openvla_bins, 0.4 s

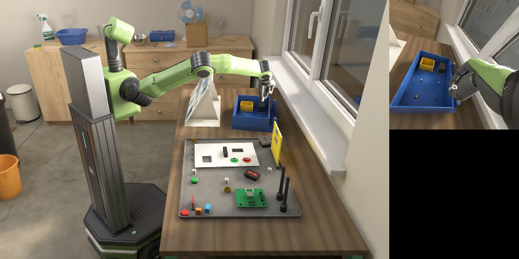R 337 -160 1569, -5 80 59, 55 -47 69, 6, tips 15 35 124, 24 55 125, 6 59 125, -10 43 56. Base. Camera 825, -2 -87 -49

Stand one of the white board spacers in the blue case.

128 129 128 128 128 128 0 128 128 128 128 128 128 128 128 128 128 128 128 128 128 157
